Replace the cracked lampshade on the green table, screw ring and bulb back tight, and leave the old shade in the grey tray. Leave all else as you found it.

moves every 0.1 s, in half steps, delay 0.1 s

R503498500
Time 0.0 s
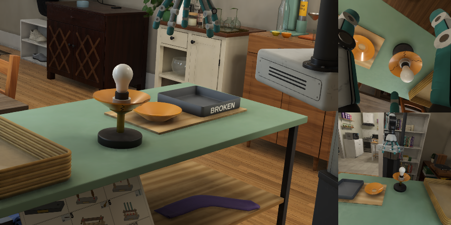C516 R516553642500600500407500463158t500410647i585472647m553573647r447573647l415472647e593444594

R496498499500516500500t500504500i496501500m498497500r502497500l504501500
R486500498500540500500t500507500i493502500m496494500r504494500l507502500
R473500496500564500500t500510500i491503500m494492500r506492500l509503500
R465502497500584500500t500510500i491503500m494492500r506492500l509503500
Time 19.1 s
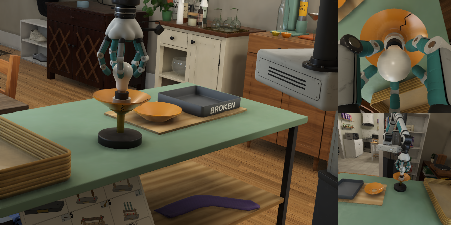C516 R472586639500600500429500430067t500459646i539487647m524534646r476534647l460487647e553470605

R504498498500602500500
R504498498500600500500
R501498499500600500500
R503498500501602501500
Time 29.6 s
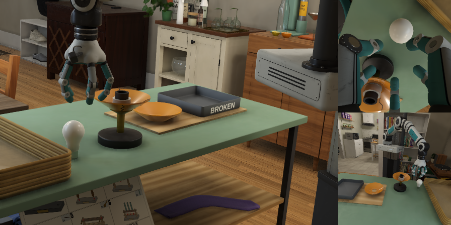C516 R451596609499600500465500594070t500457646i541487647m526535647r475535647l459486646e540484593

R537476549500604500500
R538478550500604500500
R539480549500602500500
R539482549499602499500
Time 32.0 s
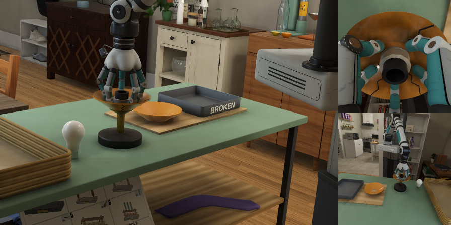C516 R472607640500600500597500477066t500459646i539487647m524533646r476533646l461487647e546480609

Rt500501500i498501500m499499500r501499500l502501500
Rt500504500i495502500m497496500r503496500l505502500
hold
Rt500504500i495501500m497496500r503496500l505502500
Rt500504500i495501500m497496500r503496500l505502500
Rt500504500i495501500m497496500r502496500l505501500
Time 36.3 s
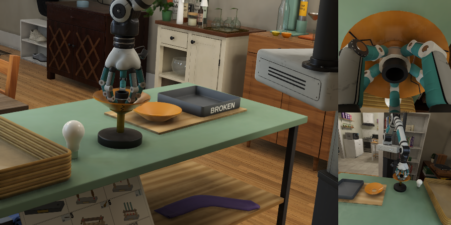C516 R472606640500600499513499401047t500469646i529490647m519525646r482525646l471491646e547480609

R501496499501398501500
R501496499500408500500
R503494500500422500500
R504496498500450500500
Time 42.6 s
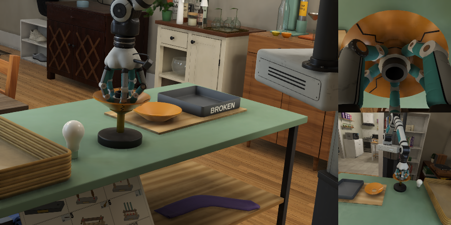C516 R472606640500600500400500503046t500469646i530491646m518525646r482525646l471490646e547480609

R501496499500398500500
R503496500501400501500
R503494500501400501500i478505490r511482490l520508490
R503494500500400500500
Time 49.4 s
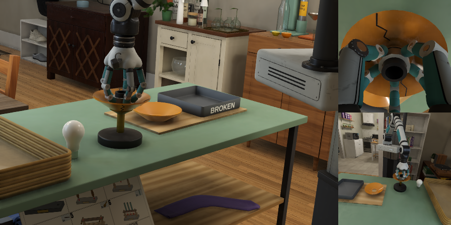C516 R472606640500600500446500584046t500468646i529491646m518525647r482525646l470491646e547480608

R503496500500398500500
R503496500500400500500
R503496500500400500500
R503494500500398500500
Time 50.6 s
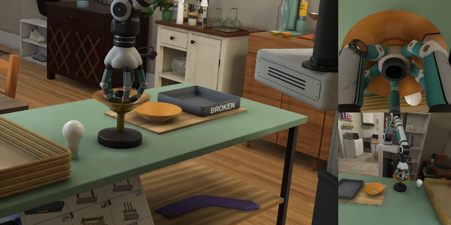C516 R473605639500600500476500403046t500469646i529491646m518525647r482525646l470491646e547479608

R501494499501398501500
R501494499501398501500
R501494499500400500500
R501494499500410500500
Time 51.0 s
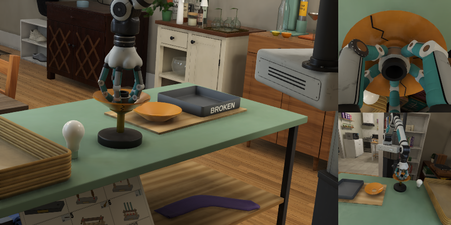C516 R473605640500600500551500414046t500469646i529491646m518525647r482525646l470491646e547479608

R501496499500422500500
R501496499501452501500
hold
R501496499500498500500
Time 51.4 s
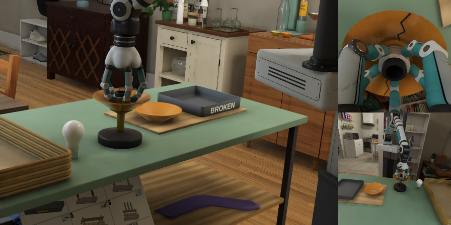C516 R473605640500600500584500446046t500469646i529491646m518525647r482525646l470491646e547479608

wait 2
Rt500512495i485505494m488485492r512486492l517505493
R501496499500502500500t500505499i494502498m495494498r505494498l507502498
Rt500499500i500499500m500501500r499500500l499500500
hold
Ri500500499m500500499r500500499
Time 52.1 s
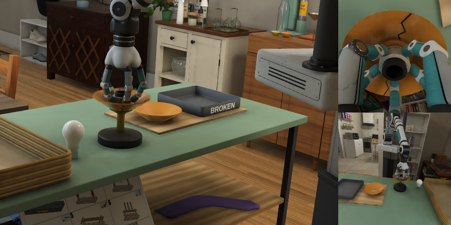C516 R472605640500600500584500446049t500467647i531491646m519527647r481526647l469491647e547480608

R501498499501508501500t500499499i500500499m500500499r500500499l500499499
R501498499501536501500t500497500i502499500m501501500r499501500l498499500
R504498498500566500500t500494500i506498500m504506500r495505500l493497500
R504498498499586501500t500494500i508497500m504507499r495506500
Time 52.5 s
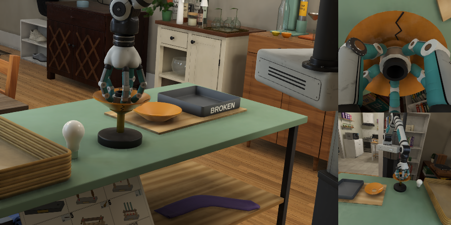C516 R472605640500600500573500431053t500465646i532490646m521528647r480528647l467490646e547480608

R504498498500596500500t500496500i506498500m503504499r497504500l496498500
R504496498500600500500i502499501m501501500
R503498500500600500500
R503498500500600500500
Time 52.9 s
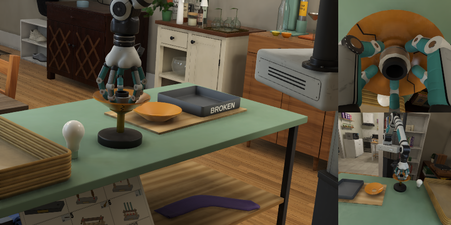C516 R472605639500600500508500400064t500460646i539488646m524533647r476532647l462488646e547479608

R501498499500600500500
R503498497500600500500
R504498498500602500500
R503496500500602500500
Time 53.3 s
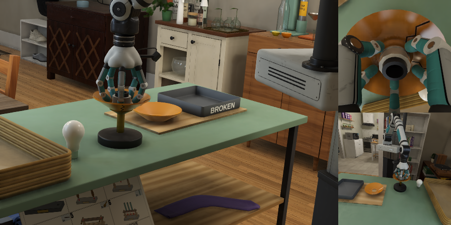C516 R472605639500600500436500423064t500460646i538488647m524533647r476532647l462488646e547479608

R503496500500600500500
R503498500500600500500
R503498497500600500500
R503498497499600501500
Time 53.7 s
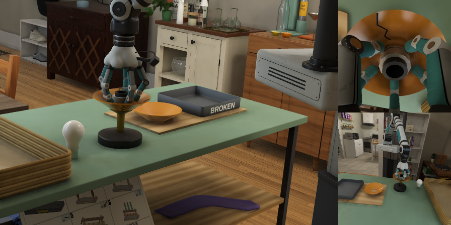C516 R472605640500600500400500490064t500460646i538488647m524533647r476532647l462488646e547480608

R503498500499600501500
R503498500500600500500
R503498500500600500500
R501496499500600500500
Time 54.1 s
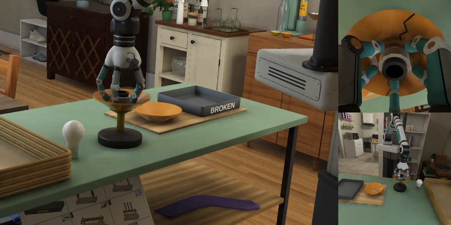C516 R472605640500600500422500562064t500460646i538488647m524533647r476532647l462488646e547480608

R503496500500600500500
R504498498500600500500
R504498498500598500500
R501496499500588500500
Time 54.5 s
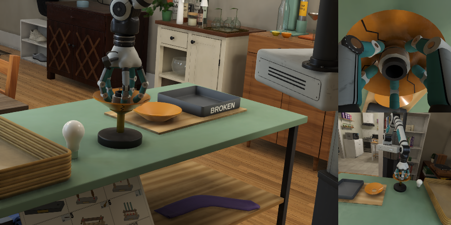C516 R472605640500600500487500599064t500460646i538488647m524533647r476532647l462488646e547480608

R501496499500570500500
R504498498500538500500
hold
hold
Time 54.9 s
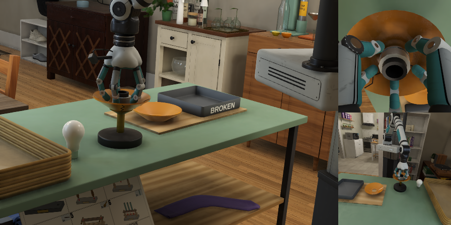C516 R472605640500600500529500596064t500460646i538488647m524533647r476532647l462488646e547480608

R501498499i499500500m499499500r501499500
Rt500504500i496501500m497496500r503497500l503501500
Ri495502500m497496500r503496500l504501500
Rt500504500i495502500m497496500r503496500
Rt500504500i495502500m497496500r503496500l504501500
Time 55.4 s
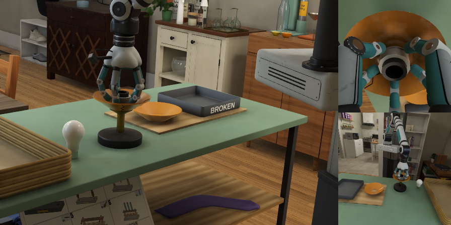C516 R472605640500600500529500596057t500464646i534489647m521529647r479529647l465488646e547480608

Rt500504500i495502500m497496500r503496500l504502500
Rt500504501i495502500m497496500r503496500
Rt500504501i499500500m496495500r500499500l504502501
Rt500501499i496501498m498497498r503497498l502501499
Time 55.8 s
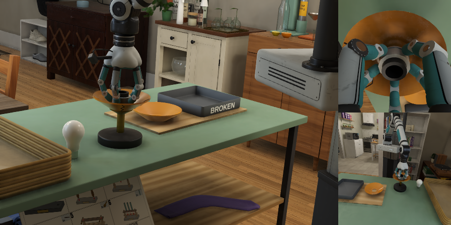C516 R472605640500600500529500596049t500468647i531490648m519526647r481527647l468490647e547480608

Rt500507497i487504495m493490495r508490495l510503496
Rt500513494i480507491m488484491r513483491l518506492
Rt500515493i477508489m487482489r514481489l520507490
Rr513482490
R504496498501474501500
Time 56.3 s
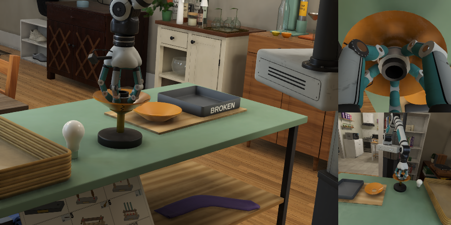C516 R472605640500600500529500596046t500469646i530490647m518525646r482525646l470490646e547480608

R504496498501440501500l519507491
R503494500500418500500
R503494500500404500500
R503494500500398500500
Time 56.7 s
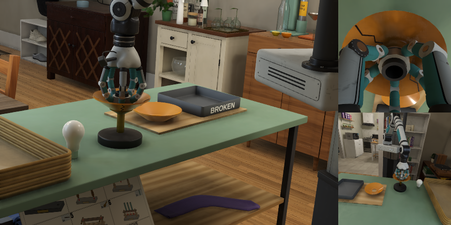C516 R472605639500600500481500598046t500469646i530491647m518525646r482525646l470490646e547479608

R503494500500398500500
R503494500500398500500
R503494500500398500500
R503494500500398500500
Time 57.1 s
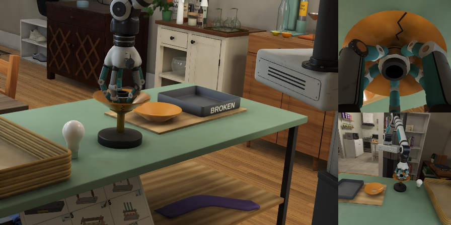C516 R472605639500600500417500556046t500469646i530491647m518525646r482525646l470490646e547479608

R503494500501398501500
R503494500501398501500
R503494500500398500500
R503494500500398500500
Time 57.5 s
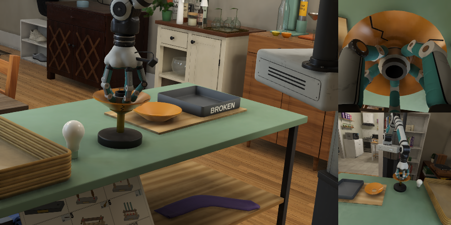C516 R472605639500600500402500481046t500469646i530491647m518525646r482525646l470490646e547479608

R503494500500398500500
R503494500500398500500
R501494499501398501500
R501494499501398501500
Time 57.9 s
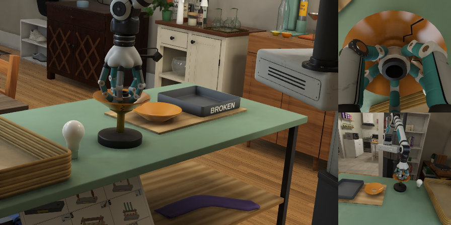C516 R473605639500600500444500417046t500469646i530491647m518525646r482525646l470490646e547479608

R500494500500398500500
R500494500500398500500
R501494499500398500500
R501492499501398501500
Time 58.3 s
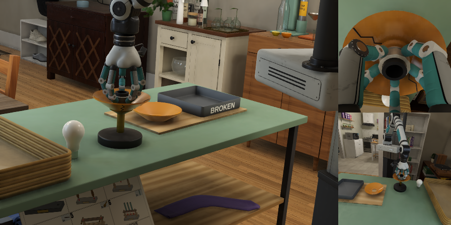C516 R473605640500600500519500402046t500469646i530491647m518525646r482526646l470490646e547479608

R501492499500400503500i478507489m488481490l518508491
R501492499499412501500
R501492499500430500500
R503496500500460500500
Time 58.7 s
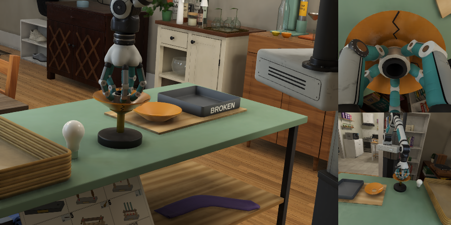C516 R472604640500600500578500437046t500469646i529491647m518525646r482526646l470490646e547479608

hold
R504498498
hold
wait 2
R503478500m488482490r511481490
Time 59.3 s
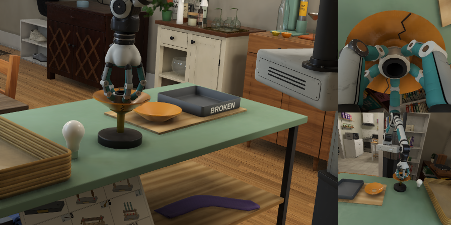C516 R472604640500600500584500446046t500469646i529490647m518525646r482526646l470490646e547479608

R503460500
R504452498
R507452498500504500500
R530456506500526500500
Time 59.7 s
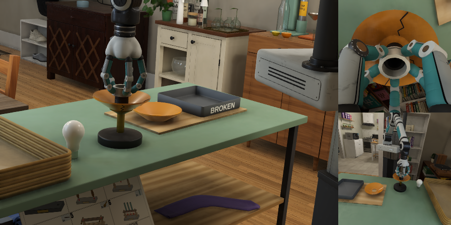C516 R472597640500600500584500446046t500469646i529490646m518525646r482526646l470490646e550475607

R560464515500550500500
R587480522500570500500
R603498526500582500500
R607514527500586500500
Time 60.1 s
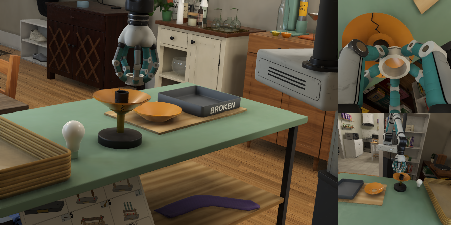C516 R484590643499600500561500421046t500469646i529490646m518525646r482526646l470490646e558466607

R605528526500586497500
R598544524500584497500
R590558522500584500500
R577572518500586500500
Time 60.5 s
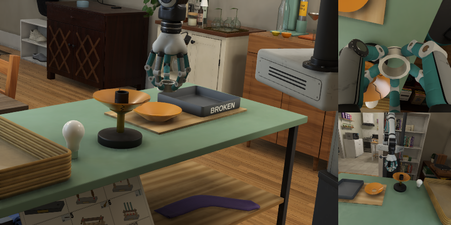C516 R507597649500600500499500400046t500469646i529490646m518525646r482526646l470490646e567461610

R565584515500586500500
R548596510501586499500
R533600506501582499500
R517590502500564500500
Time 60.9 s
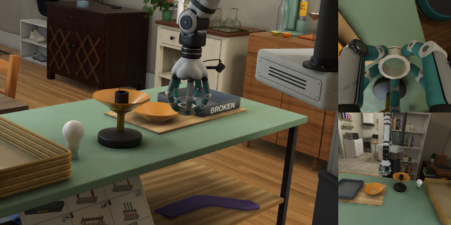C516 R521616652500600500438500422046t500469646i529490646m518525646r482525646l470490646e565467619

R508572500500544500500
R504548498500522500500
R503528500501506501500
R503510500i479508490l519507491
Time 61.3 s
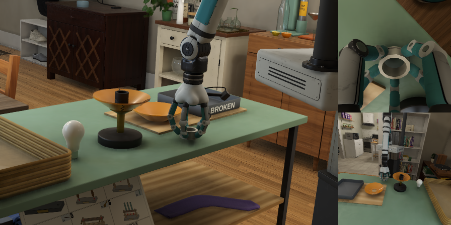C516 R523633652500600499414500449046t500469646i529490646m518525646r482525646l470490646e558478625

hold
hold
R501498499
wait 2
Rt500507497i489504496m494490496r506490496l510504496
R501496499t500499500i499500500m500499500r500499500l501500500
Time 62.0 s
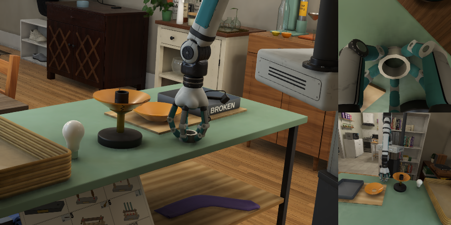C516 R523634653500600500414500449046t500469646i529491646m518525646r481525646l470490646e557479625

Ri501500500m500501500r500501500l499500500
Rm500501500
R503498500t500500499m500500499r500500499
Rt500499500i501500500m501500500r499500500l499500500
Rt500495500i505498500m503504500r497504500l496499500
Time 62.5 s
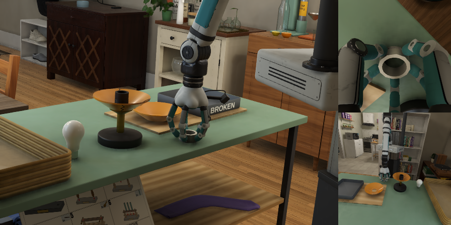C516 R523634653500600500414500449050t500467646i531490647m519527647r481527647l468489646e558479625

R503494500t500491501i510497500m506508500r494507500l491497500
R503474500t500493500i508497499m505507499r496506499l493498500
R501448499500506500500i504498500m503504500r498503500
R496420496500536500500t500499500l499500500
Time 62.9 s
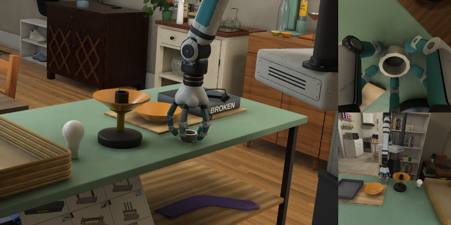C516 R523632653500600500414500449065t500460646i539488647m524532647r476533646l461487646e559477625

R489402495500566500500
R474398492500580500500
R460402487499584499500
R443410484497586500500
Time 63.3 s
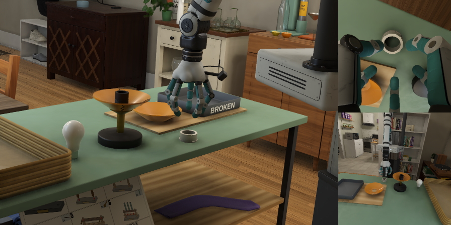C516 R520612652500600501401500489067t500459646i540487647m525534647r476533647l460487646e566465617

R430420481499586501500
R420432477500586500500
R412442477500586500500
R406454474500586500500
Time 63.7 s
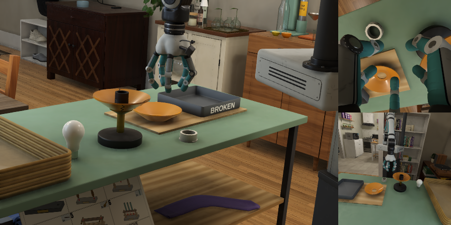C516 R504594648500600500415500552067t500459646i540487647m525534647r476533647l460487646e567460609

R402464473499586501500
R403480471499582501500
R410492475499576501500
R437510482501558501500
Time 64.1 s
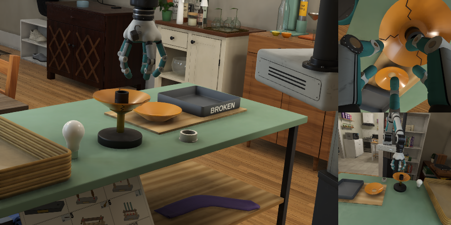C516 R482587642500600500464500593067t500459646i540487647m525534647r476533647l460487646e558466606

R469524489501534501500
R490518493500516503500
hold
hold
